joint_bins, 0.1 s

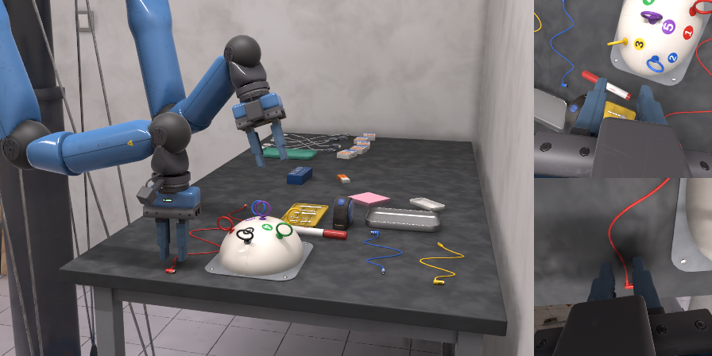R joints -19 13 92 0 -104 -102, 488 -74 27, 0 0 -100, 86 51 0, 24. L joints -8 10 120 0 -106 -54, 534 153 175, 40 -6 -91, -81 -48 -33, 38. Torso joints 689. Base. Camera 1337 -813 442, -63 74 -24, 76 65 0

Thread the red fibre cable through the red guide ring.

128 128 127 128 130 128 65 128 128 128 128 128 128 103 128 128 128 128
